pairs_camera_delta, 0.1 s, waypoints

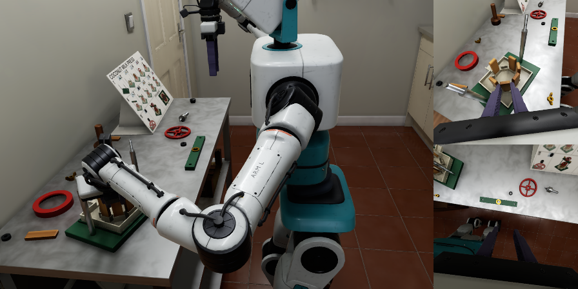R -9 -259 1229, 7 88 46, 14 -47 87, 43. L -268 148 930, -16 43 89, 94 -20 27, 25. Base. Camera 641, -7 -88 -46

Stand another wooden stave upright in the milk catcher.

R: position x=+0 y=+0 z=+0 | L: position x=+0 y=+0 z=+0 rotation rx=-0.6 ry=+0.3 rz=-0.3 grip=+5 | base forward=+0 left=+0 turn_left=+0.0
